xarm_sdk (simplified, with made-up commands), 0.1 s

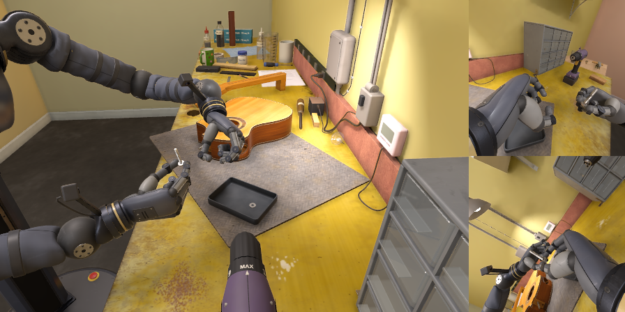R 553 214 159, -18 96 20, 98 17 3, 3, tips 15 33 124, 16 58 125, 7 44 65, -10 42 58, -22 41 53. L 589 280 134, 14 -76 -64, -98 -1 -21, 13, tips 18 -27 106, 18 -67 108, 6 -44 74, -10 -40 66, -22 -39 60. Camera 925 -146 495, -47 70 -53, 84 53 -4
right.set_servo_cartesian([552.7, 213.5, 159.0, 9.6, -78.1, -89.3])
right.set_gripper_position(27)
right.move_thumb(15.3, 32.7, 123.7)
right.move_index(16.0, 57.5, 124.9)
right.move_middle(6.5, 43.9, 65.4)
right.move_ring(-9.6, 41.9, 58.3)
right.move_little(-21.6, 40.8, 53.2)
left.set_servo_cartesian([589.3, 280.5, 133.9, -162.0, -47.9, -103.1])
left.set_gripper_position(113)
left.move_thumb(17.9, -27.4, 106.3)
left.move_index(17.5, -66.5, 107.6)
left.move_middle(6.5, -43.7, 73.9)
left.move_ring(-10.1, -40.0, 66.2)
left.move_little(-21.7, -38.7, 59.8)

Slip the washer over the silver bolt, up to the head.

right.set_gripper_position(2)
right.move_thumb(16.2, 38.0, 122.3)
right.move_index(16.8, 52.2, 123.2)
right.move_middle(6.4, 43.9, 65.9)
right.move_ring(-9.7, 41.5, 58.2)
right.move_little(-21.0, 40.5, 53.6)
left.set_servo_cartesian([599.6, 289.4, 123.9, -164.4, -39.3, -105.4])
left.set_gripper_position(114)
left.move_thumb(17.9, -27.2, 106.3)
left.move_index(17.5, -66.6, 107.6)
left.move_middle(5.7, -43.9, 74.0)
left.move_ring(-10.2, -40.2, 65.5)
left.move_little(-21.4, -38.7, 59.8)
